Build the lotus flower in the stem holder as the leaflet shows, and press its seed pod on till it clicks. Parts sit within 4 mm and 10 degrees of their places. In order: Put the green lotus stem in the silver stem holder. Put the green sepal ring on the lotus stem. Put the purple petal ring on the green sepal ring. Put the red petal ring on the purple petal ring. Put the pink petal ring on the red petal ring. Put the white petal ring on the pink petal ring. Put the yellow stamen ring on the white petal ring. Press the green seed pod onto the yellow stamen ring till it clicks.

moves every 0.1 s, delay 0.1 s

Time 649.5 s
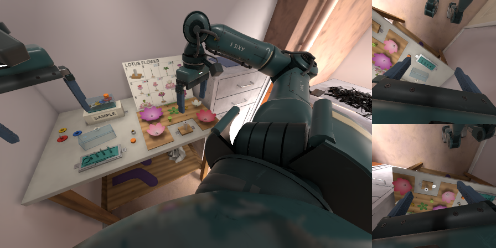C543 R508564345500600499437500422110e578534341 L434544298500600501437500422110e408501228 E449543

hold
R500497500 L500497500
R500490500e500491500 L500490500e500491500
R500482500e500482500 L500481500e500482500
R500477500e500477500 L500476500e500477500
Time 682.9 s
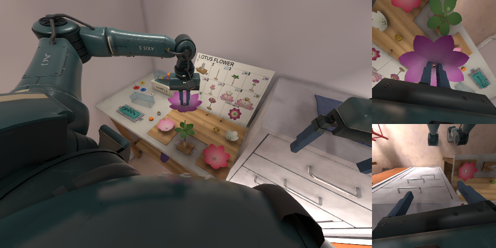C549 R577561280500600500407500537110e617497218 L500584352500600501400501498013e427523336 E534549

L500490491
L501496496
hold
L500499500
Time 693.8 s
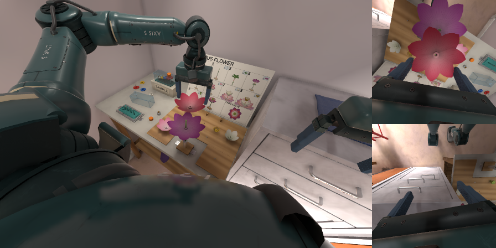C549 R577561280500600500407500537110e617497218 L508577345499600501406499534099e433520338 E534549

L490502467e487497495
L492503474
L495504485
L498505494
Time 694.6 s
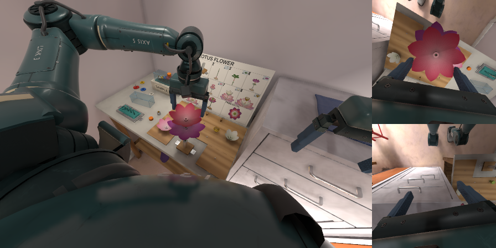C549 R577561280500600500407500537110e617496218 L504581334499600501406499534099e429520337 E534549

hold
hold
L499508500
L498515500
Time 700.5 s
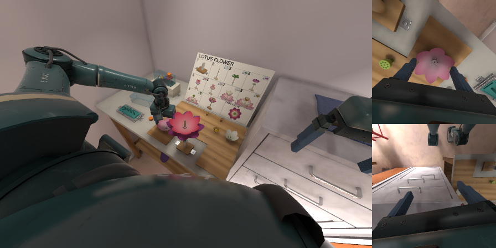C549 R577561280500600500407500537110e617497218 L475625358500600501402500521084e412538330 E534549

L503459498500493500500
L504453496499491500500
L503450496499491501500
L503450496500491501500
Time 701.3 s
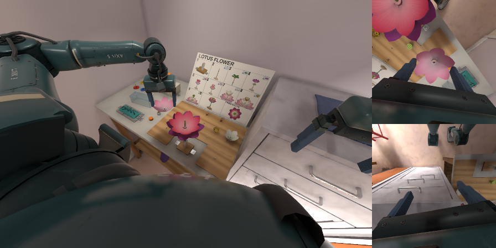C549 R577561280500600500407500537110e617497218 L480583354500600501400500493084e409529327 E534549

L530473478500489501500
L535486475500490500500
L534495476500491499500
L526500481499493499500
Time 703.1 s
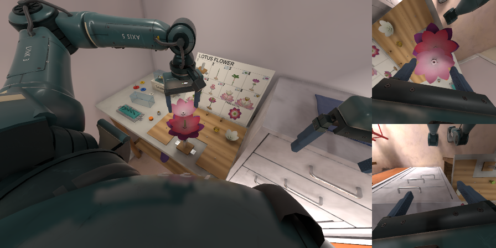C549 R577561280500600500407500537110e617497218 L500577332500600501403500475084e425519335 E534549

L503506490
L501506496
L500505499
L500505500
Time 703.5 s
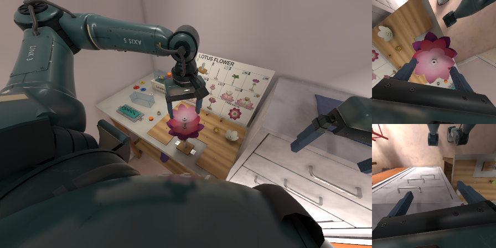C549 R577561280500600500407500537110e617497218 L501579329500600501403500475084e426520335 E534549

L500505500
hold
hold
hold
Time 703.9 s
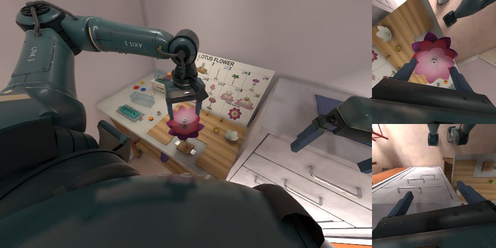C549 R577561280500600500407500537110e617497218 L501580329500600501403500475084e426520336 E534549

L501509500
L501518500
L501519500
L501513500
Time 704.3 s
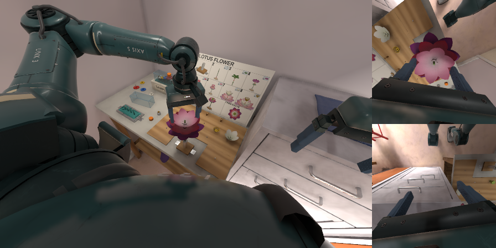C549 R577561280500600500407500537110e617497218 L501586329500600501403500475084e427522336 E534549

L500506500
L500502500
hold
hold
L500500500500500500510
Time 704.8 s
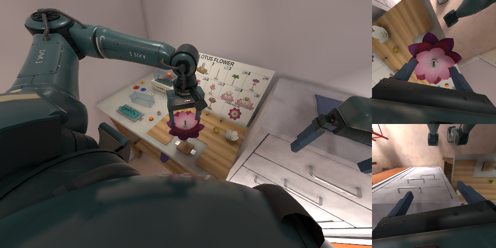C549 R577561280500600500407500537110e617497218 L501587329500600501403500475084e427523337 E534549

L500500500500500500505
hold
hold
L500496500
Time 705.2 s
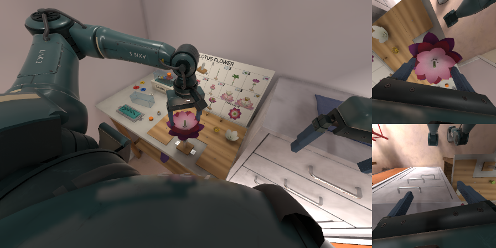C549 R577561280500600500407500537110e617497218 L501587329500600501403500475089e427523337 E534549

L500486500
L507479502500502500490
L523480505500506500500e522486505
L538487508500510500500e538485509
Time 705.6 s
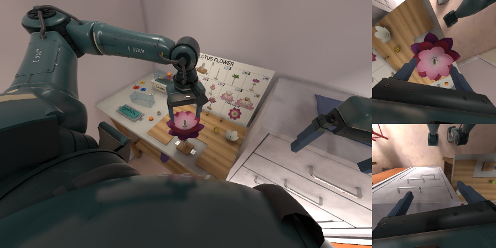C549 R577561280500600500407500537110e617497218 L504581329500600501403500477079e431520337 E534549

L547494510500512500500
L551498511500514500500
L552500511500514500500
L552502512500514499500
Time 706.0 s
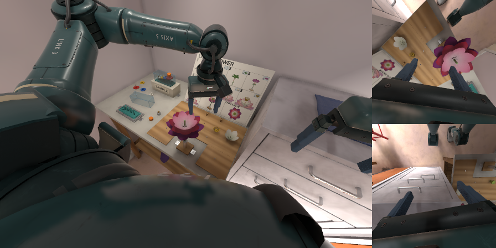C549 R577561280500600500407500537110e617497218 L523579334499600501400499495079e452517341 E534549

L551504512500515499500
L550510511500516499500
L547519510500517500500e545512496
L540529509500517500500e540516495
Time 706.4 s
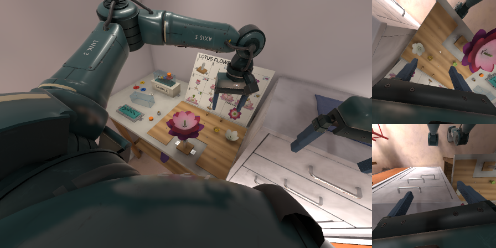C549 R577561280500600500407500537110e617497218 L545582338500600500401500517079e472520341 E534549

L531539507500517499500e532522496
L522547506500517499500e524526497
L513551504501516499500
L508551503501515499500
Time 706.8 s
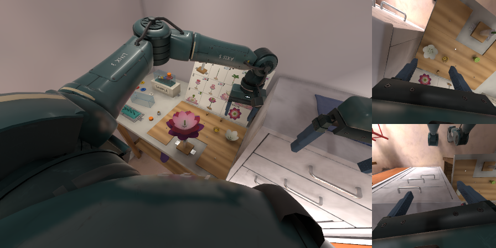C549 R577561280500600500407500537110e617497218 L557598341499600500409500540079e484530339 E534549

L505551502500513499500
L505543501500511500500
L503531501500508500500
L502519500500505500500
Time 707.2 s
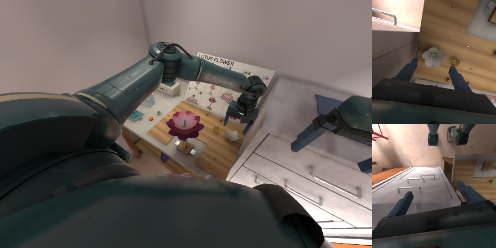C549 R577561280500600500407500537110e617497218 L559619341499600500418500557079e488541338 E534549

L500509501501502499500
L500504500
L500501500500501500500
hold
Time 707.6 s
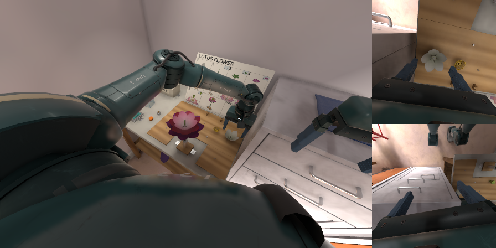C549 R577561280500600500407500537110e617497218 L560621342500600500419500559079e488542338 E534549

hold
L501507499500501500500
L501513497500503500500
L500515498
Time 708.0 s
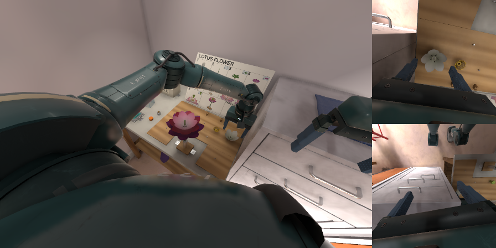C549 R577561280500600500407500537110e617497218 L560623341500600500420500561079e489544337 E534549

L500511499
L500506500
L500502500
hold
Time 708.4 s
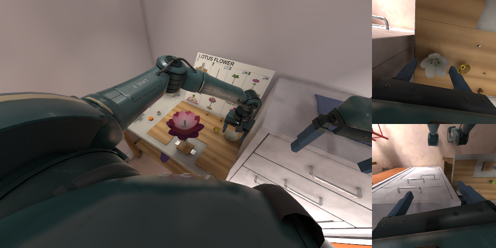C549 R577561280500600500407500537110e617497218 L560627341500600500421500562079e490546337 E534549

L500500500500500500460
L500500500500500500460
L500500500500500500460
L500500500500500500460
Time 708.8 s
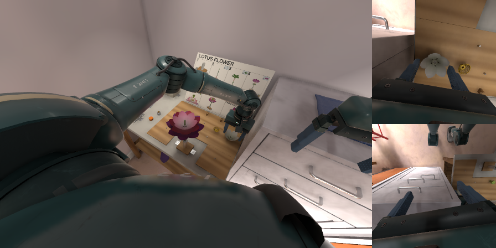C549 R577561280500600500407500537110e617497218 L560627341500600500421500562066e490546337 E534549

L500500500500500500490
L500500500500500500490
L500500500500500500490
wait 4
L499489500500499500500
L499476500500497500500
L498461500500495500500
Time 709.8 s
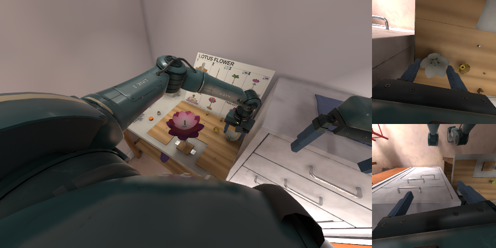C549 R577561280500600500407500537110e617497218 L560624341500600500421500561065e488543337 E534549

L496452499500492500500
L495445499500491500500
L495444498500490500500e490467502
L495444499500490500500
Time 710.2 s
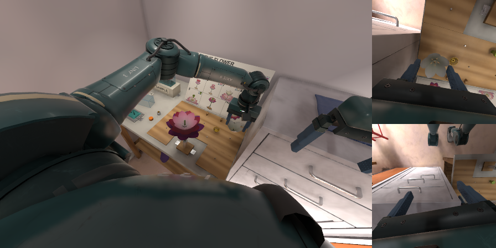C549 R577561280500600500407500537110e617497218 L558601340501600501413500550065e484531339 E534549

L494444499499490501500
L490445499499490501500
L484448499500489500500
L470463498500489500500
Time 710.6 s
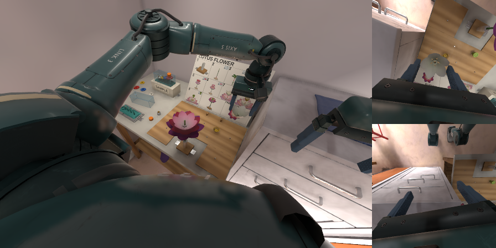C549 R577561280500600500407500537110e617497218 L554580340500600500408500538065e478519339 E534549

L455478498499488500500
L446494498499489501500e448492505
L444502498500490501500
L444506498500491501500
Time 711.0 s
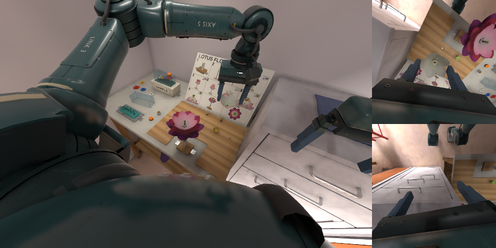C549 R577561280500600500407500537110e617497218 L536572339500600500402500522065e457515341 E534549

L443506498499490501500
L444506498499490500500
L449506498500491500500
L461505499500494501500
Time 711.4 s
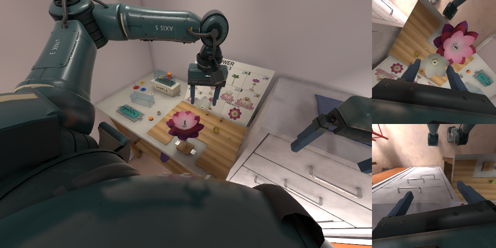C549 R577561280500600500407500537110e617497218 L510574338501600500400501506065e434519338 E534549

L474503499499496501500
L487502500
L494501500500499501500e495499498
L498501500e499496499
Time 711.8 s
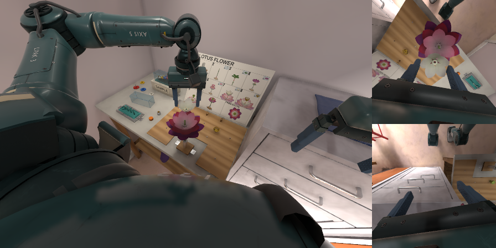C549 R577561280500600500407500537110e617497218 L502575338500600500400500503065e427521336 E534549

hold
L500500500
hold
hold
L499502489
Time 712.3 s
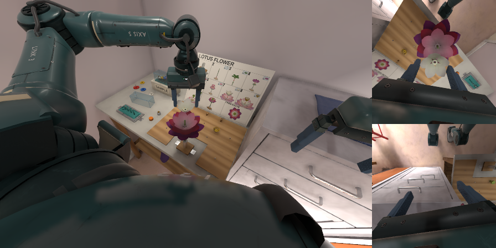C549 R577561280500600500407500537110e617497218 L502575338499600500400499502065e427520336 E534549

L499504479
L499506478
L499506483
L499507491
